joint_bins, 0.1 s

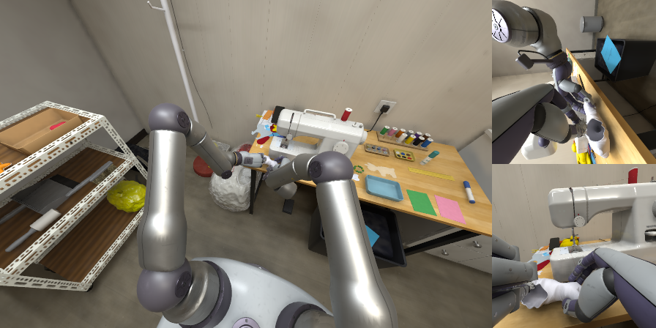R joints -27 70 96 29 -52 19, 641 70 751, 47 55 -69, 87 -44 24, 33, tips 17 27 136, 25 76 138, 6 78 137, -14 74 134. L joints 7 46 124 -52 -48 -71, 608 147 803, 84 -10 -54, 5 99 -11, 0, tips 16 -43 138, 23 -58 139, 6 -37 94, -11 -28 76. Camera 43 25 1440, 61 21 -77, 33 -94 0

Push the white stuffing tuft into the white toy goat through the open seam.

128 128 128 128 128 128 77 128 128 128 128 128 128 128 128 128 128 128 128 129 133 125 129 126 125 0 128 128 128 128 128 128 128 128 128 128 128 128
